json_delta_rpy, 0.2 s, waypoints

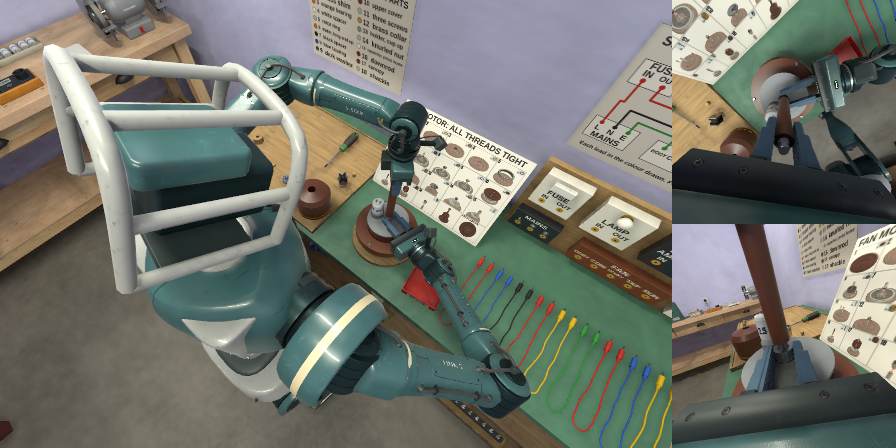R 449 -53 132, 29 95 -7, 96 -29 0, 26. L 453 -44 275, 0 0 -100, -77 -63 0, 22. Base. Camera -10 -288 928, 36 37 -85, 67 -74 -3

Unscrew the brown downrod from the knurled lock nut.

{"right": {"position": {"x": 0.5, "y": -0.7, "z": -0.2}, "rotation": {"roll": 0.1, "pitch": 0.1, "yaw": -0.2}, "grip": 0.14}, "left": {"position": {"x": 0.0, "y": 0.5, "z": 0.0}, "rotation": {"roll": 0.5, "pitch": 0.0, "yaw": 28.4}, "grip": 0.11}}
